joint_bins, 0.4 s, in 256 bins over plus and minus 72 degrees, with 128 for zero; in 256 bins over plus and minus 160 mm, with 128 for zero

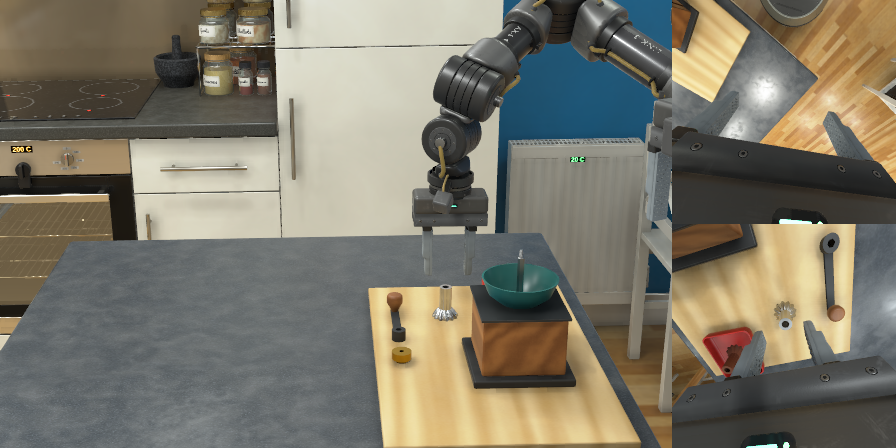R joints -27 122 10 112 -59 18 -117, 408 -530 1007, 1 0 -100, 90 -43 1, 50. L joints 159 -5 -138 94 -26 65 -162, 457 26 1259, 0 0 -100, 0 100 0, 110. Torso joints 736. Camera 1205 770 1623, -40 -85 -34, -90 43 -2

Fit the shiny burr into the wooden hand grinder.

118 126 129 127 134 122 128 83 128 128 128 128 128 128 128 255 128
